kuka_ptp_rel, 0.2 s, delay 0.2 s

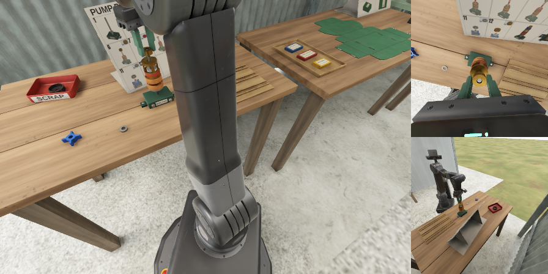R joints -47 22 63 0 95 165, 433 308 1022, 0 0 -100, 88 -47 0, 32. Torso joints 267. Base. Head 11 51. Camera -95 16 1303, 62 12 -78, 20 -98 0

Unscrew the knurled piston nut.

PTP_REL {A1 0.00, A2 0.05, A3 0.03, A4 -0.06, A5 -0.05, A6 -1.87}
GRIP(0.0)
